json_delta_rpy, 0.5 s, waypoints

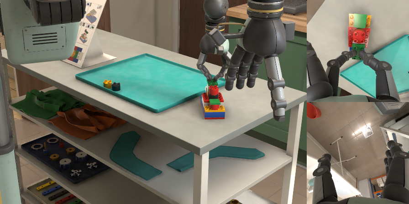R 379 -551 346, 0 0 -100, 0 100 0, 126, tips 0 -75 145, 23 74 147, 0 74 147, -23 74 147. L 586 116 117, 0 0 -100, -96 27 0, 2, tips 0 11 144, 23 -102 130, 0 -9 146, -23 -101 130. Base. Camera -43 -1297 702, 26 88 -40, 96 -29 -1

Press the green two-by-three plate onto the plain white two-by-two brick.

{"right": {"position": {"x": 4.8, "y": 0.3, "z": -1.3}, "rotation": {"roll": 0.0, "pitch": 0.2, "yaw": 0.0}}, "left": {"position": {"x": -1.8, "y": 0.6, "z": 8.9}, "rotation": {"roll": 0.0, "pitch": 0.6, "yaw": -0.2}, "grip": 0.05, "thumb": {"thumb_x": 0.0, "thumb_y": 1.6, "thumb_z": 2.5}, "index": {"index_x": 0.0, "index_y": -2.7, "index_z": -2.8}, "middle": {"middle_x": 0.0, "middle_y": -1.1, "middle_z": 1.8}, "ring": {"ring_x": 0.0, "ring_y": -3.6, "ring_z": -3.7}}, "base": {"forward": 0.0, "left": -0.1, "turn_left": 0.0}}
